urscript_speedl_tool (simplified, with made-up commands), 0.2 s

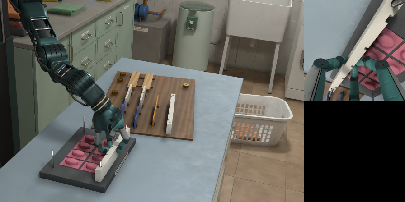R -74 740 1163, 12 99 12, -96 8 28, 14, tips 0 -24 153, 10 6 149, -10 6 149. Base. Camera 800, 3 44 90, 100 -8 0

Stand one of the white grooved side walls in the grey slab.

speedl(in_tool([0.006, 0.001, 0.016, 0.00, 0.00, 0.00]), a=5)
rq_move(255)
set_thumb([0.000, 0.000, 0.000])
set_index([0.000, 0.000, 0.000])
set_middle([0.000, 0.000, 0.000])
set_base([0.000, 0.000, 0.00])
